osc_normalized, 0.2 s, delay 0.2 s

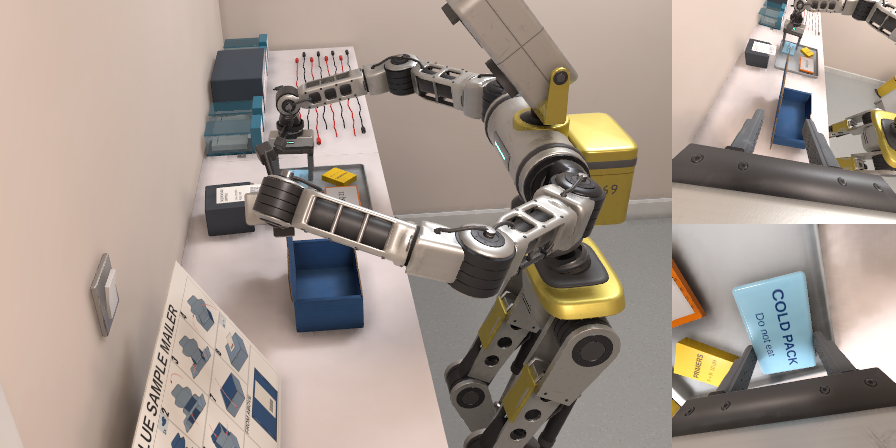R 518 -472 905, 0 0 -100, 100 -9 0, 75. L 525 195 1183, -1 -82 -57, -100 0 0, 52. Base. Camera 485 1296 1823, -3 -85 -52, -100 6 -4

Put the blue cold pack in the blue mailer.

[-0.066, 0.213, 0.146, 0.001, -0.002, 0.014, -0.32, 0.000, 0.000, 0.000, 0.000, 0.000, 0.000, 0.05, 0.000, 0.000, 0.000]
